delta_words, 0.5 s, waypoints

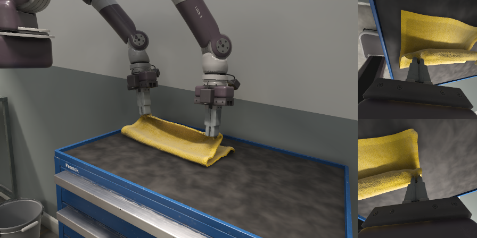R 108 222 668, 4 98 -18, 78 -14 -60, 5. L -95 221 826, 17 96 -24, 75 -28 -60, 5. Camera 307, 2 28 96, 100 -8 0

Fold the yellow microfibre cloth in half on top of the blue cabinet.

R right 24 down 32 away 31 tipright 3 open 2 L right 23 down 31 away 33 tipaway 1 tipright 5 open 1
